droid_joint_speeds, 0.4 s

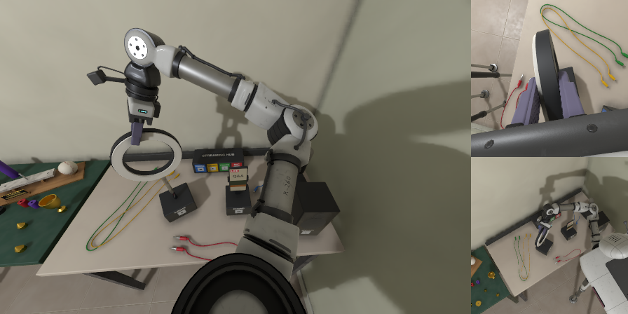R joints 25 104 -65 100 126 -89 -36, 593 298 417, -24 40 -88, 86 51 1, 23. Torso joints 669. Base. Camera 252 2 684, 72 3 -70, 4 -100 0

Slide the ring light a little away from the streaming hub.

[0.00, 0.03, 0.04, -0.04, 0.05, -0.02, 0.00, 1.00, -0.002, 0.000, 0.000, 0.000]
